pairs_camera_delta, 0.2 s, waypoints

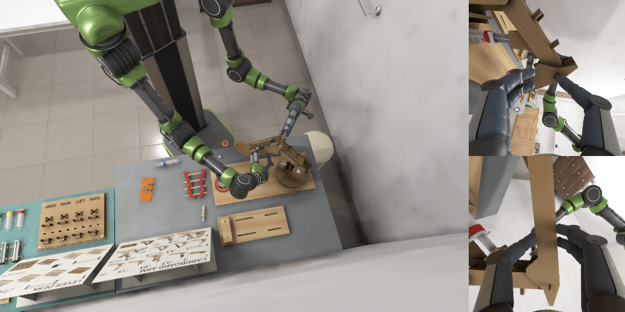R 130 -19 1183, 22 -77 60, -78 -51 -36, 25, tips 0 -22 145, 12 21 146, -12 19 146. L 224 -110 1165, -45 86 -23, -7 -29 -95, 37, tips 0 27 145, 12 -26 146, -12 -27 146. Base. Camera 2096, -1 -37 -93

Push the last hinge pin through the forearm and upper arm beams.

R: position x=+0 y=+0 z=+0 grip=-15 thumb thumb_x=+0 thumb_y=+30 thumb_z=-14 index index_x=+0 index_y=-24 index_z=-9 middle middle_x=+0 middle_y=-24 middle_z=-11 | L: position x=+27 y=+1 z=-9 rotation rx=+13.6 ry=+7.9 rz=+0.4 grip=+1 thumb thumb_x=+0 thumb_y=+0 thumb_z=+0 index index_x=+0 index_y=+0 index_z=+0 middle middle_x=+0 middle_y=+0 middle_z=+0 | base forward=+0 left=+0 turn_left=+0.0
